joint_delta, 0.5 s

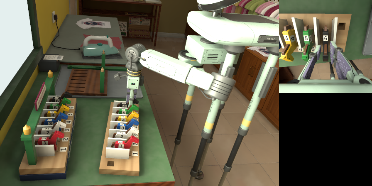R joints -90 106 70 127 66 95 -30, 550 131 933, 0 0 -100, -20 -98 0, 27. Torso joints 603. Base. Camera 756 1028 1524, -23 -83 -50, -97 20 10

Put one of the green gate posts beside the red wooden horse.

R555571434422413545475500 B500500500
